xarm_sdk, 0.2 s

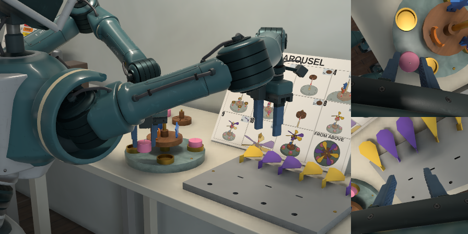R 504 -306 117, 0 0 -100, -18 -98 0, 54. L 329 -46 59, 19 29 -94, 82 -57 -1, 36. Base. Camera -432 -1010 496, 64 71 -29, 74 -67 -1
right.set_servo_cartesian([503.5, -306.0, 117.0, 179.9, 0.0, -10.3])
right.set_gripper_position(415)
left.set_servo_cartesian([329.5, -46.4, 58.7, -179.6, -20.4, 55.3])
left.set_gripper_position(278)
base.move(0.0, 0.0, 0.0)

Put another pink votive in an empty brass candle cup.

right.set_servo_cartesian([503.5, -306.0, 117.0, 180.0, 0.0, -10.3])
left.set_servo_cartesian([360.6, -79.1, 54.7, -180.2, -20.3, 40.4])
left.set_gripper_position(201)
base.move(0.1, 0.0, 0.0)
